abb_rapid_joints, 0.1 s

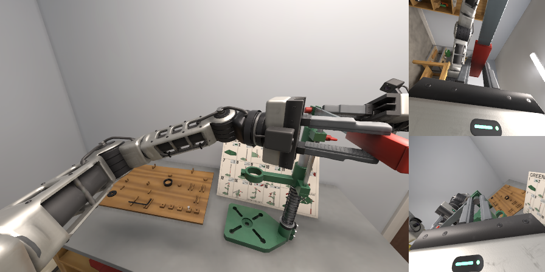R joints 96 38 -79 55 -8 75 -45, 563 -118 450, -2 100 0, 87 2 -50, 15. L joints 86 31 -69 105 -20 36 24, 353 -96 443, -28 -96 6, -4 8 100, 27. Torso joints 416. Base. Head 22 20. Camera 126 36 510, 87 36 -34, 38 -92 0
T_ROB_R: MoveAbsJ [96.0,37.9,-79.3,55.2,-8.2,74.5,-45.3], vmax, fine, tool0;
T_ROB_R: g_MoveTo 14.6;
T_ROB_L: MoveAbsJ [85.6,30.8,-69.1,104.8,-20.3,35.7,24.4], vmax, fine, tool0;
T_ROB_L: g_MoveTo 27.3;
Set_torso [415.9];
Set_base [0.0,0.0,0.0];
Set_head [22.4,20.1];

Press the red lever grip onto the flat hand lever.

T_ROB_R: MoveAbsJ [96.1,36.1,-79.2,52.6,-8.1,77.2,-45.5], vmax, fine, tool0;
T_ROB_R: g_MoveTo 5.1;
T_ROB_L: MoveAbsJ [85.8,31.6,-69.4,106.2,-20.7,33.2,24.9], vmax, fine, tool0;
T_ROB_L: g_MoveTo 0.0;
